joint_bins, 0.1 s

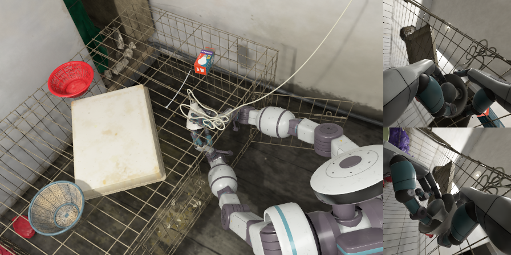R joints 111 -3 -90 39 21 58 -16, 946 359 494, 57 82 4, -72 48 50, 82, tips 21 8 153, 30 116 155, 5 106 155. L joints 75 12 -14 42 41 94 35, 911 363 441, 74 0 67, 51 -65 -57, 43, tips 22 -14 153, 22 -102 155, 8 -54 93. Torso joints 9. Camera -93 420 1975, 55 -1 -84, -18 -98 -11

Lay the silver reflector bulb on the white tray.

128 128 128 128 128 128 128 145 128 128 128 128 128 128 128 128 128 135 126 131 113 118 144 97 93 128 128 128 128 128 128 128 128 128 128
